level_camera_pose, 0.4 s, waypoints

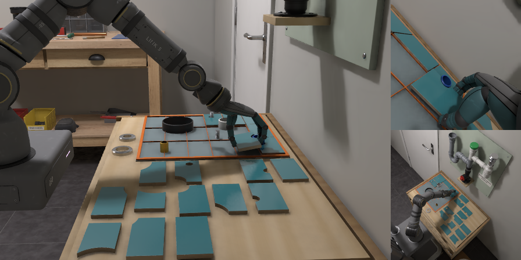R 127 360 1011, 17 98 -1, 98 -17 7, 51, tips 13 7 105, 18 71 105, 3 71 105. Base. Camera 406, 0 31 95, 100 0 0
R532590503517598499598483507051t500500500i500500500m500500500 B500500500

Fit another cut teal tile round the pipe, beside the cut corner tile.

R532592504518598500598483506037t501518498i500491499m500494499
